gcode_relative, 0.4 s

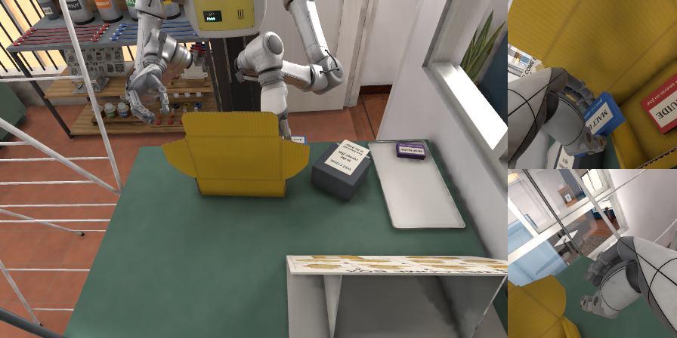R 650 -141 200, 72 52 -47, 59 -81 1, 25, tips 15 30 134, 25 71 135, 7 71 135, -12 72 132. L 705 187 130, 15 27 -95, -99 6 -14, 50, tips 13 -17 134, 25 -83 135, 7 -84 135, -12 -80 131. Base. Camera 1301 173 690, -66 -7 -75, -3 100 -7

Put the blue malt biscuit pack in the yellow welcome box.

T1 G91 G1 X0.0 Y-0.4 Z0.0 A0.0 B0.0 C0.0 S25.0
T2 G91 G1 X-1.7 Y-88.9 Z-7.6 A-0.3 B-0.3 C0.1 S34.7
